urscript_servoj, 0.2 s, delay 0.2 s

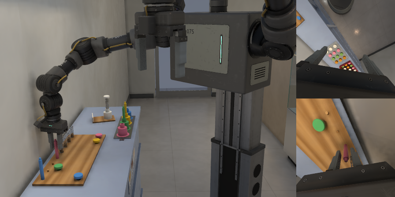R joints 75 54 -105 71 -61 0 -103, 511 -517 71, 0 -1 -100, 52 -85 1, 30. L joints 137 15 -133 78 -75 50 142, 576 235 524, 0 0 -100, 0 100 0, 110. Torso joints 906. Base. Camera 1051 741 657, -63 -73 -28, -75 66 -3
servoj([1.3061, 0.9381, -1.8360, 1.2344, -1.0688, -0.0080, -1.8046]) # right
rq_move(185) # right
servoj([2.3933, 0.2579, -2.3246, 1.3579, -1.3007, 0.8667, 2.4798]) # left
rq_move(0) # left
set_torso([0.906])
set_base([0.000, 0.000, 0.0000])

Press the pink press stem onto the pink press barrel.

servoj([1.2916, 0.9300, -1.8374, 1.2171, -1.0500, -0.0067, -1.8115]) # right
servoj([2.3922, 0.2557, -2.3256, 1.3553, -1.3009, 0.8679, 2.4788]) # left
set_base([0.000, 0.000, -0.0005])
